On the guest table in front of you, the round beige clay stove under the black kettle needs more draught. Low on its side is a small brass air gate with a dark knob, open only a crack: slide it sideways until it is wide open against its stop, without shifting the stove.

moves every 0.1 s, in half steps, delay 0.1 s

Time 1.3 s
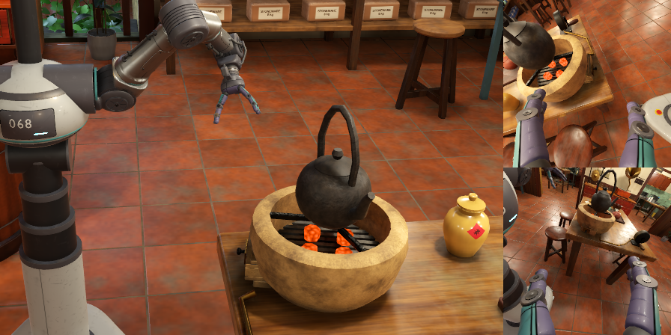C529 R379657546592539511526465410083t500450596i508549597m492549597e294629570 L499661615516565426408537512083t500550596i508451597m492451597e471606604

hold
L501520490497494507500t500496500i500504500m500504500
L503552475493484516500t500493500i500507500m500507500
L503578458491476524500t500490500i500510500m500510500
L501592448492472528500t500489500i500511500m500511500
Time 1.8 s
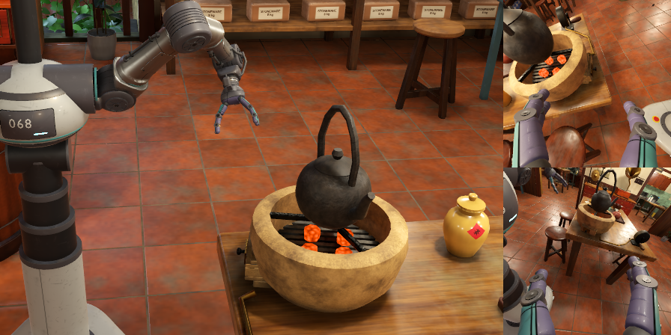C529 R379657546592539511526465410083t500450596i508549597m492549597e294629570 L500669611517564425404529504078t500545596i508456597m492456597e473607603

L498596438492468533500t500490500i500511500m500511500
L495592430493468535500t500492500i500511500m500511500
L491586424496468535500i500511500m500511500
L488578418497466534500t500495500i500511500m500511500
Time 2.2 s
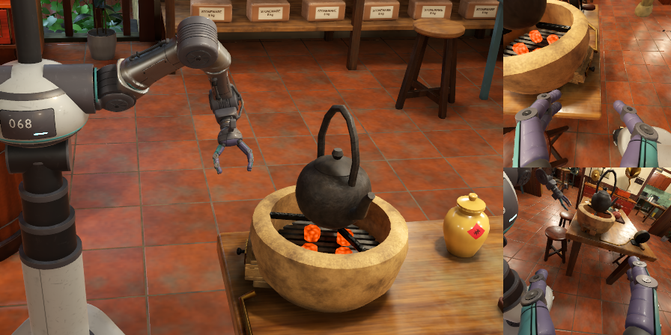C529 R379657546592539511526465410083t500450596i508549597m492549597e294629570 L499689597519564425402505480054t500534596i508468597m492468597e478615601

L486568411501460532500t500495500i500505500m500505500
L483558403507454531500t500493500i500505500m500505500
L481542406512450523500t500492500i500504500m500504500
L481528418513446513500t500499499i500504499m500504499
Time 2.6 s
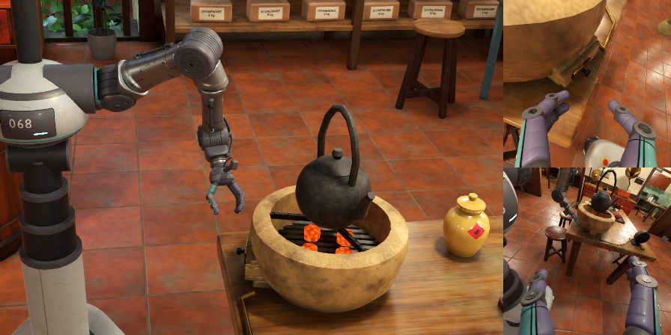C529 R379657546592539511526465410083t500450596i508549597m492549597e294629570 L496704577525571434415484450040t500528596i508476597m492476597e479619596

L484518435514442503500t500485496i500515496m500515496
L489512451513440494500t500498500i500501500m500501500
L495508465512440488500t500494499i500503500m500503500
L499506475510442485500t500503501i500494501m500494501e408518418
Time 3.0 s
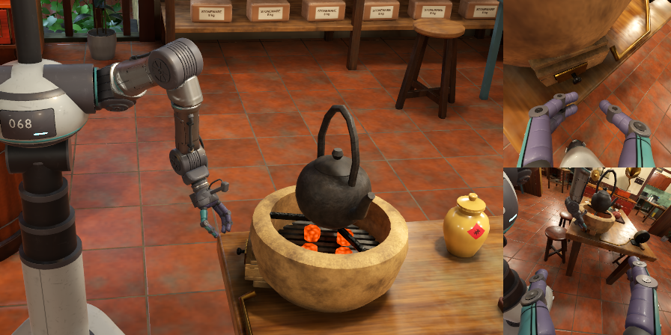C529 R379657546592539511526465410083t500450596i508549597m492549597e294629570 L493708564551577461449491414026t500520595i508483596m492483596e464620576

L502504485506444482500i500496501m500496501
L504504491505446481500
L504504495503454482500
L502502496501466486500i500499500m500499500
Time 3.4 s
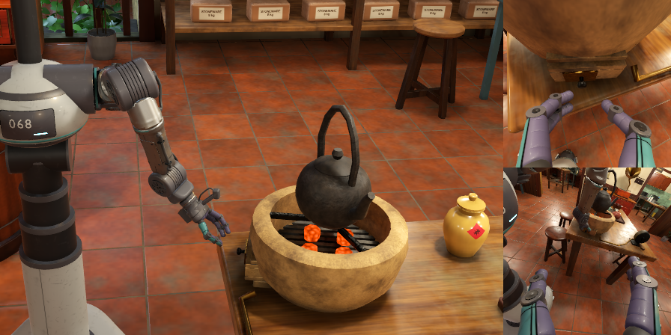C529 R379657546592539511526465410083t500450596i508549597m492549597e294629570 L494709562571569488484499401031t500522596i508479597m492479597e445627563

L502500499499480491500
L501500502500490496500
hold
hold
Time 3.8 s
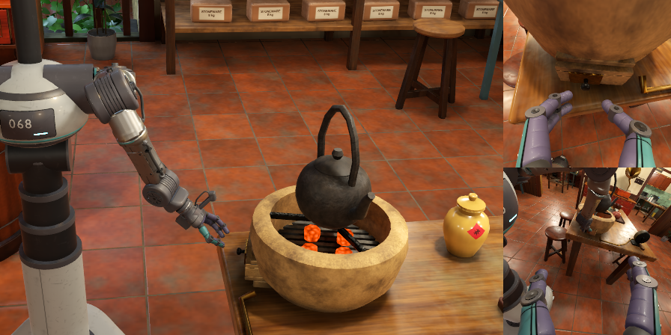C529 R379657546592539511526465410083t500450596i508549597m492549597e294629570 L494709562575566495494500400031t500522596i508479597m492479597e440630561

hold
hold
L517514501t500498500i500502500m500502500
L534530503t500497500i500503500m500503500
L537534503t500490498i500508498m500508498
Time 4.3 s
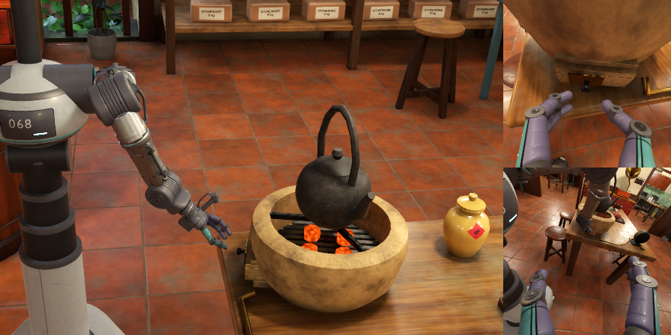C529 R379657546592539511526465410083t500450596i508549597m492549597e294629570 L498712562575566495494500400029t500520596i508480597m492480597e444633561

L532528502t500498500i500503500m500503500
L522518501t500497500i500504500m500504500
L514512501t500498501i500503501m500503501
Li500504500m500504500
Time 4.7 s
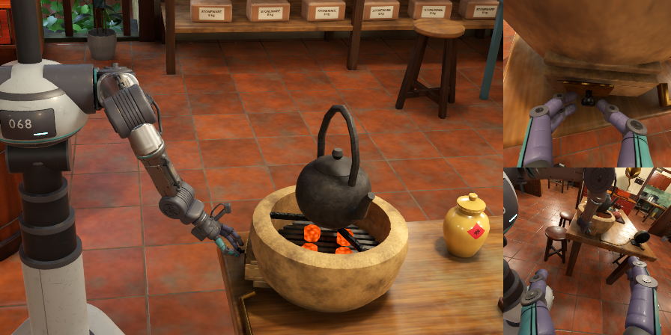C529 R379657546592539511526465410083t500450596i508549597m492549597e294629570 L503717562575566495494500400019t500516596i508485597m492485597e449638561

L503502501t500496500i500505500m500505500
Li500505500m500505500
L502500499t500501500i500505500m500505500
L501500497i500505500m500505500
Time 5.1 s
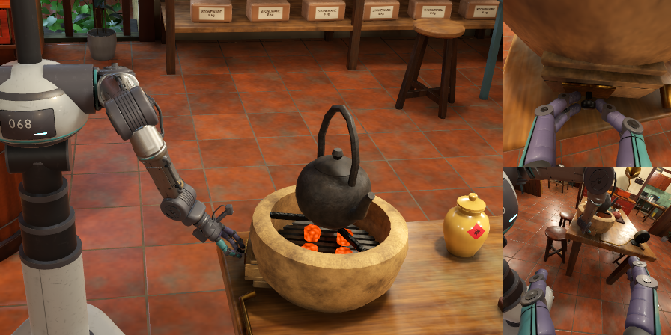C529 R379657546592539511526465410083t500450596i508549597m492549597e294629570 L503717562575566495494500400013t500514596i508489597m492489597e449638561

L500500496i500505500m500505500
L499500491i500505500m500505500
L501498486t500499500i500502500m500501500
L500498481t500491497i500508497m500508496
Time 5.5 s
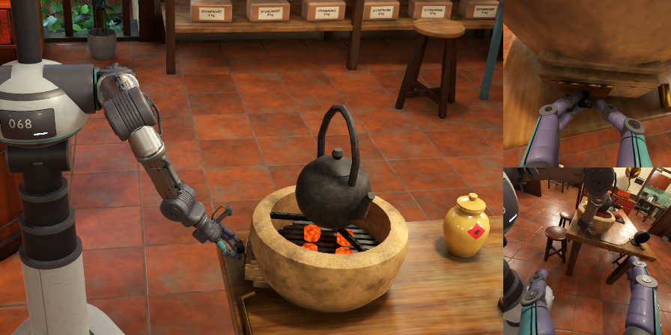C529 R379657546592539512526465410083t500450596i508549597m492549597e294629570 L503717561575566496494500400013t500515596i508490598m492491598e448638561

L502500480t500484493i500515493m500515492
L503500482t500481490i500521490m500521489e482506494
L501498483t500487493e485506495
L502498487500502500500i500521490
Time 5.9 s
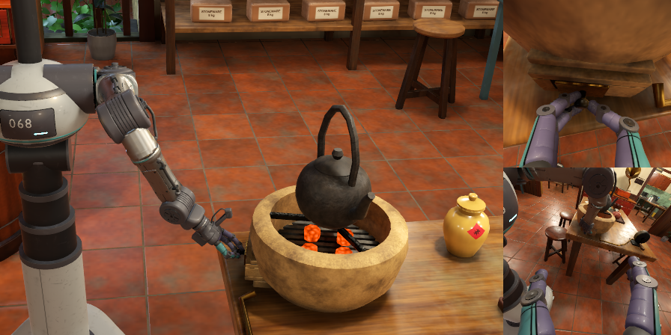C529 R379657546592539511526465410083t500450596i508549597m492549597e294629570 L503718558575567496495500400004t500505592i508488598m492491597e445640560

L501498490t500490495i500522490m500519490
hold
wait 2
L502498487
L500498481
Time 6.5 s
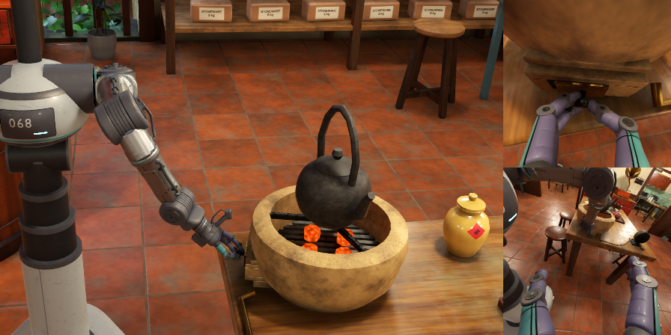C529 R379657546592539511526465410083t500450596i508549597m492549597e294629570 L503718558574567496494501400004t500505593i508488598m492491597e445640560

L502498476
L501498474
L501498471
L501498471
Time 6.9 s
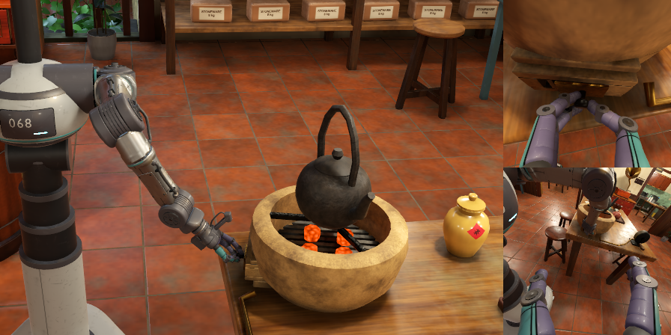C529 R379657546592539511526465410083t500450596i508549597m492549597e294629570 L503718554574567496494501400004t500505593i508488598m492491597e441642559

L500498472
L502498476
L501498478
L501498483
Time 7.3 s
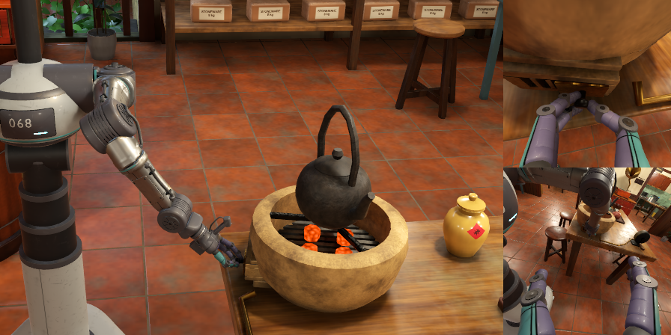C529 R379657546592539511526465410083t500450596i508549597m492549597e294629570 L502718550574567496495501400004t500505593i508488598m492491597e437645558

hold
hold
Lt500492496i500522490m500520490
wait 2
L502498496t500496498i500512496m500511496
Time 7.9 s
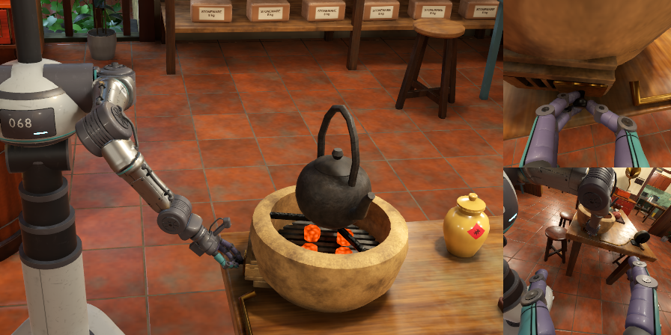C529 R379657547592539511526464410083t500450596i508549597m492549597e294629570 L502718550574567496495501400004t500504593i508487598m492490598e436646558

L502498503t500500499i500501500m500501500
L501496506t500500499i500499500m500499500
L501496509t500500499
L495492508i500498500m500499499
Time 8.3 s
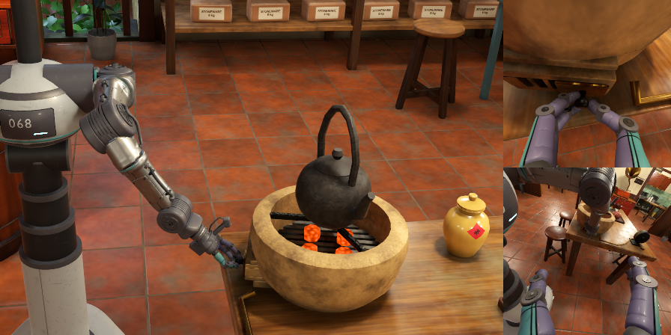C529 R379657546592539511526465410083t500450596i508549597m492549597e294629570 L502717550574567496494500400007t500506593i508487598m492489598e438644558

L486484508t500499499i500498500m500499499
L467468508t500502500i500495500m500495499
L448454506t500510501i500493499m500491499
L435442504t500515502i500491499m500489499e440442513
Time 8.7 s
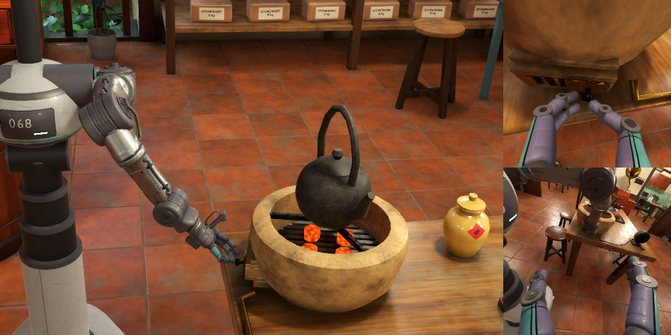C529 R379657546591539512526465410083t500450596i508549597m492549597e294629570 L499714552574567496494500400010t500507593i508485598m492488597e437639558

L432438504t500517502i500490499m500488499e445434521
L444448504t500516502i500489500m500488500e461442524
L460464503t500513501i500491500m500490500e477458521
L478482502t500508501e494474513
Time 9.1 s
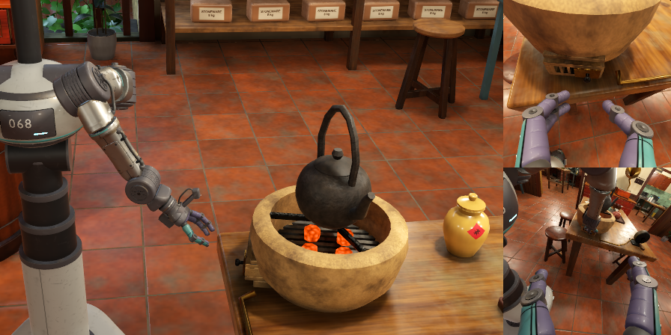C529 R379657546592539512526465410083t500450596i508549597m492549597e294629570 L485701553575566495494500400038t500525595i508474597m492475597e425626562

L491492501e506486506
Lt500501500
hold
hold
